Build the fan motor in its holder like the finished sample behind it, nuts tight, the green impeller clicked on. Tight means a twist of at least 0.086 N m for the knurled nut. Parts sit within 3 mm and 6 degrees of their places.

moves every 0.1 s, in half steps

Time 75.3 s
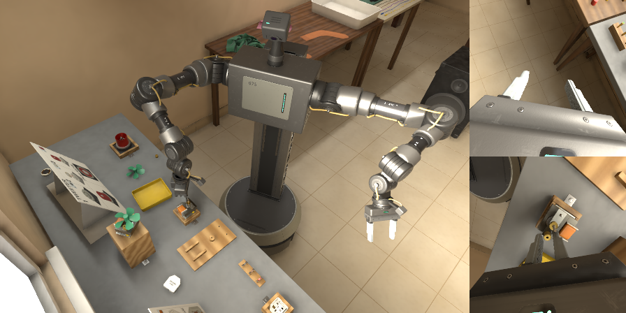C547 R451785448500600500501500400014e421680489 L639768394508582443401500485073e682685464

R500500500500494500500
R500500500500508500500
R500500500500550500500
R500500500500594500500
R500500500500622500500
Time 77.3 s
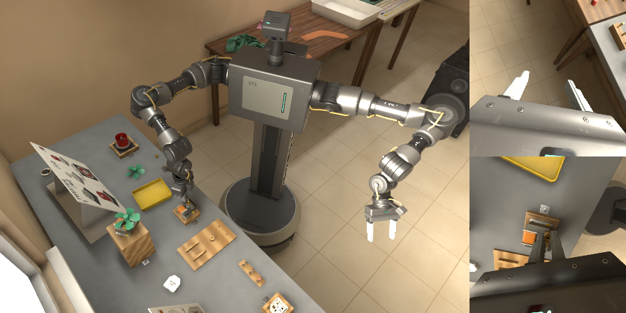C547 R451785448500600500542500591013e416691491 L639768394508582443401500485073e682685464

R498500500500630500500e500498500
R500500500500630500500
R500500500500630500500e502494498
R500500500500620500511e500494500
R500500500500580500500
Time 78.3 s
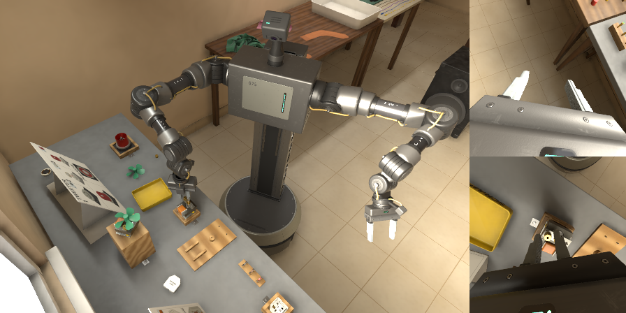C547 R451785448500600500600500491024e416691491 L639768394508582443401500485073e682685464

R500468500500402500500e504458502
R500460500500374500500e504446504
R500466502500372500500e510452500
R500478500500370500500
R500490500500370500500
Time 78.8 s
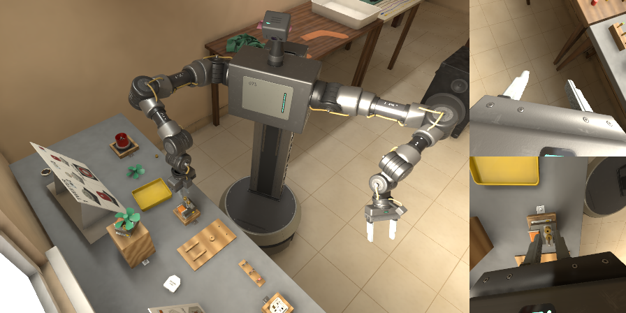C547 R451777448500600500556500583024e418681492 L639768395508582443401500485073e682685464

R498500500500372500500
R498500500500374500500e512474496
R500500500500372500500
R502498500500370500500
R500500502500370500500e506490498
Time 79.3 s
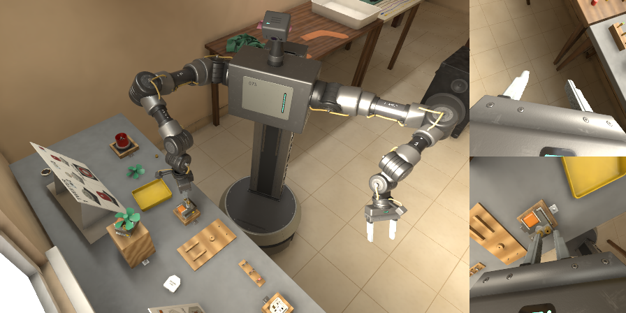C547 R451777448500600500451500587024e420676491 L639768394508582443401500485073e682685464

R498500500500372500500
R498500500500372500500e500498500
R500498500500372500500e498504500
R500500500500372500500
R500500500498372500500e498500502
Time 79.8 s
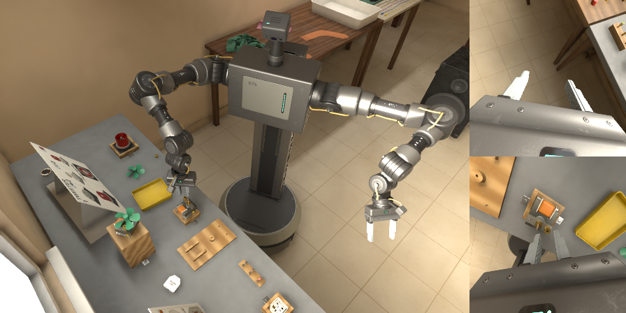C547 R451777448500600500400500496024e421675491 L639768394508582443401500485073e682685464

R500498500498372500500
R500502502500372500500e498504500
R500514500500372500500
R500530500500372500500e498526494
R500536500500372500500e500528492
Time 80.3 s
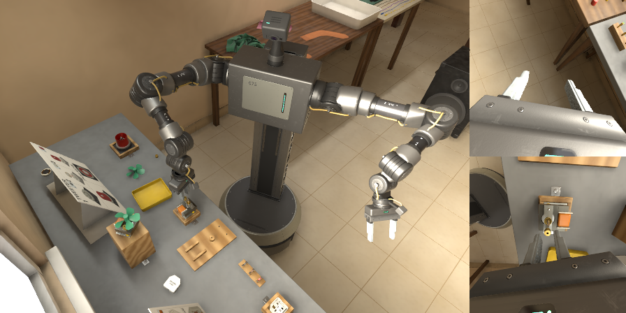C547 R451781448500600500458500409024e421676490 L639768394508582443401500485073e682685464

R500536500502380500476e498528494
R500522500500420500500e498520496
Re498508500
hold
R500500500500508500500
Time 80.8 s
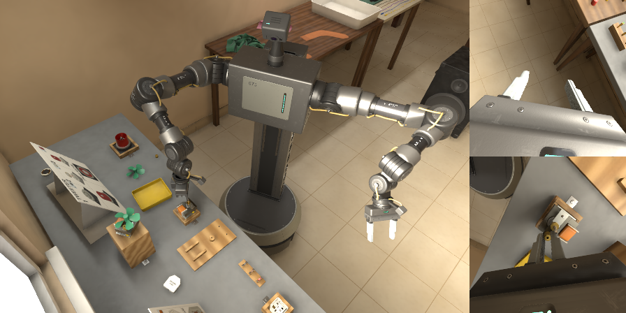C547 R451785448500600500503500400013e421680489 L639768394508582443401500485073e682685464

R500500500500550500500
R500500500500594500500
R500500500500622500500
R500500500500628500500
R500500500500630500500
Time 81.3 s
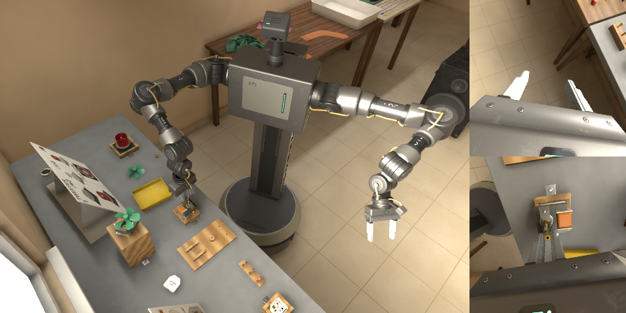C547 R451785448500600500426500432013e419685490 L639768394508582443401500485073e682685464

R500500500500628500500
R500500500500628500500e490518506
R498500500500628500500
R498500500500628500500
R498500500500630500500e494512504
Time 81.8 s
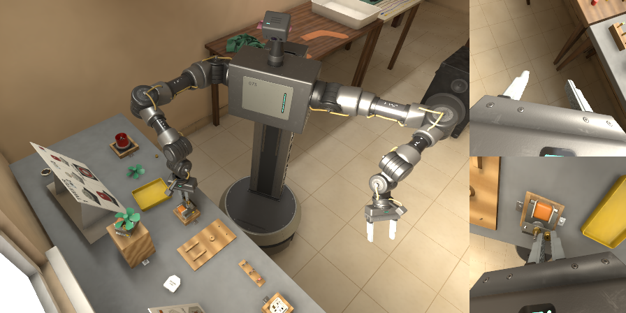C547 R451785448500600500406500535013e416691491 L639768394508582443401500485073e682685464

R498500500500628500500e500498500
R498500500500628502500
R498500500500628502500e500496500
R498500500500628500500
R498500500500628500500e498502502
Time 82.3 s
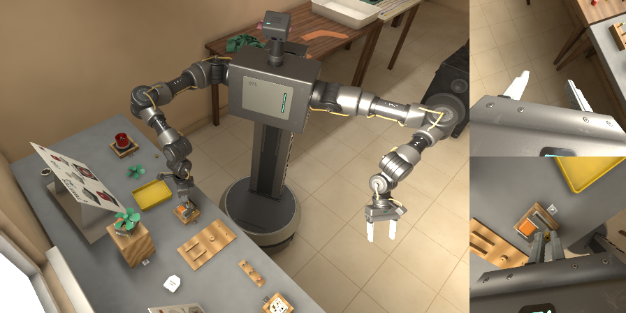C547 R451785448500600500489500599013e416691491 L639768394508582443401500485073e682685464

R498500500500628500500e500494500
R498500500500628500500
R498500500500628502500e502496498
R498500500500628500500e504496498
R498500500500628500500
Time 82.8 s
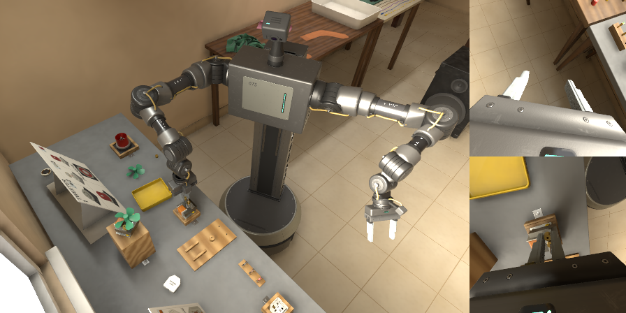C547 R451785448500600500584500554013e416691491 L639768394508582443401500485073e682685464

R498500500500626500500e500498500
R498500500500620500511
R498500500500578500500e500496500
R498500500500534500500
R502498500500506500500
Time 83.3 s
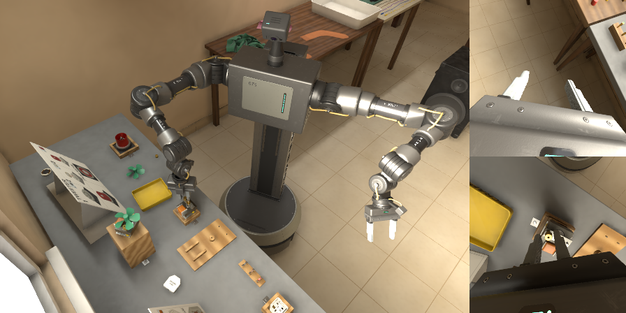C547 R450785448500600500599500489024e416691492 L639768394508582443401500485073e682685464

hold
hold
hold
R500484502500450500500
R500468502500402500500
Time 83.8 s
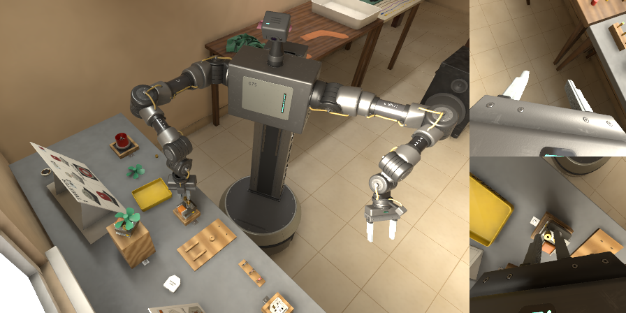C547 R451784448500600500600500499024e416690491 L639768394508582443401500485073e682685464

R500460500500374500500e508452500
R500466500500372500500e508456500
R500480500500372500500e510462498
R498492500500372500500e510470498
R498500500500370500500
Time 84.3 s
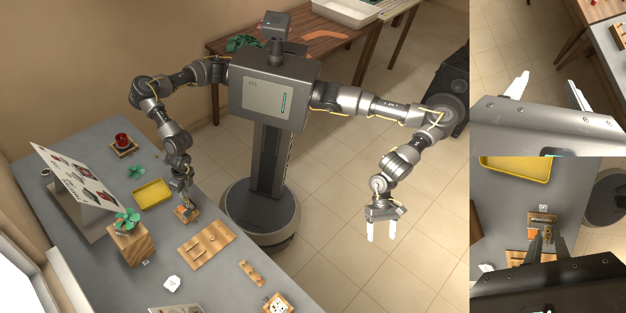C547 R451777448500600500537500593024e418680492 L639768394508582443401500485073e682685464

R500500502500370500500
R500498502500372500500
R500498500500372500500e514476494
R500500500500374500500
R500500500500372500500e504492498
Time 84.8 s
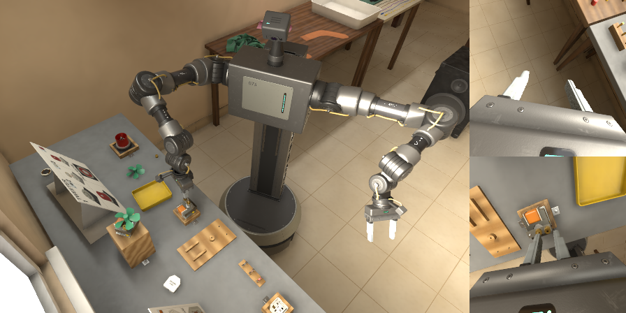C547 R451777448500600500433500575024e421675491 L639768394508582443401500485073e682685464

R500500500500370500500
R498500500500374500500e496504502
R498500500500374500500
R500500500500372500500e498500502
R500498500500372500500e500500500
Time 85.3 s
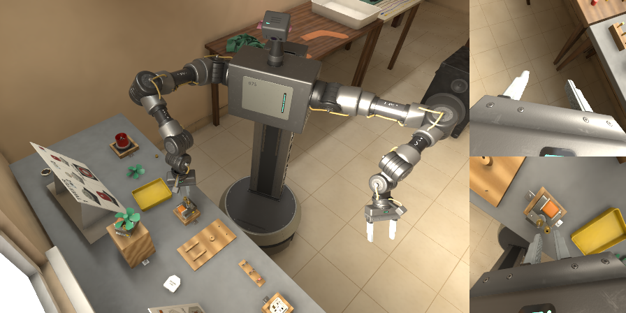C547 R451777448500600500403500475024e421675491 L639768394508582443401500485073e682685464

R500502500500372500500
R500514500500370500500e498510498
R500528500500370500500e500518494
R500536500500372498500e498528494
R500536500500380500476e502524492
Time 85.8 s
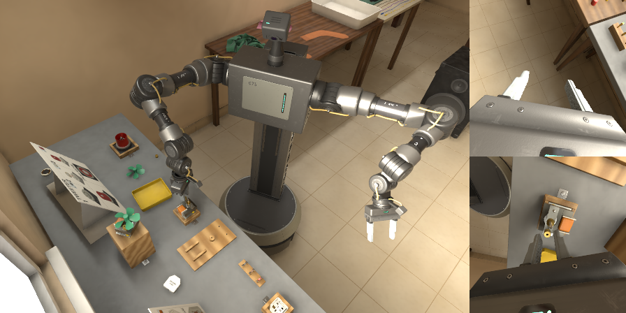C547 R451783448500600500479500402024e421678490 L639768394508582443401500485073e682685464

R500522500500422500500
R500508502500466500500
hold
hold
hold
R500500500500508500500
